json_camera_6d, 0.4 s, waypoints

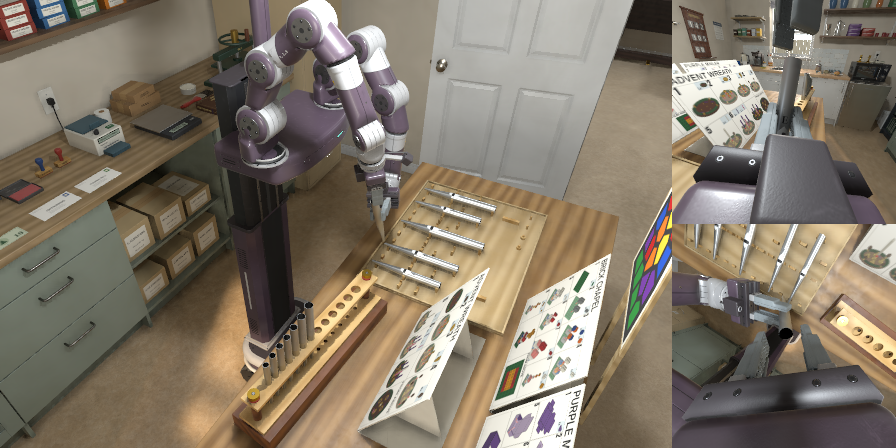R 107 -84 1343, 14 55 82, 15 81 -57, 46. L 121 -27 1432, -24 55 -80, -96 -4 26, 22. Base. Camera 1147, 0 -77 -63
{"right": {"position": [0.107, -0.084, 1.343], "rotation": [0.979, -0.203, -0.024, 0.153, 0.807, -0.570], "gripper": 0.046}, "left": {"position": [0.121, -0.027, 1.432], "rotation": [-0.113, -0.834, -0.540, -0.965, -0.038, 0.261], "gripper": 0.022}, "base": [0.000, 0.000, 0.000]}

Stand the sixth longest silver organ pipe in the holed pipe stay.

{"right": {"position": [0.110, -0.056, 1.380], "rotation": [0.979, -0.203, -0.027, 0.153, 0.813, -0.562], "gripper": 0.046}, "left": {"position": [0.121, -0.027, 1.432], "rotation": [-0.113, -0.835, -0.539, -0.964, -0.039, 0.262], "gripper": 0.014}, "base": [0.000, 0.000, 0.000]}
